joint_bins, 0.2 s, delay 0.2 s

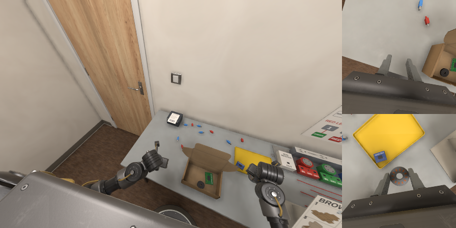R joints -2 17 -5 109 18 -93 23, 443 -390 927, 25 -23 -94, -55 -84 6, 50. L joints 2 22 -45 123 5 -94 43, 383 153 946, 37 1 -93, 0 -100 -1, 40. Torso joints 944. Base. Camera 128 20 1642, 68 18 -71, 26 -97 0

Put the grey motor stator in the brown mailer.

134 141 90 140 112 119 175 97 127 128 129 129 129 127 126 93 127 128 128 128
